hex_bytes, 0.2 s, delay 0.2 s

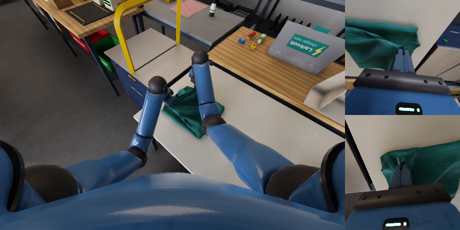R 153 616 572, 11 98 17, 72 4 -69, 5. L -20 611 431, 18 95 28, -72 -7 69, 4. Base. Head 0 60. Camera 736, 0 87 50, 100 0 0

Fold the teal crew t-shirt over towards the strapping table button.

7FD7FF8047F88087FFFFF80180B7F9800800800FD6800800800800800
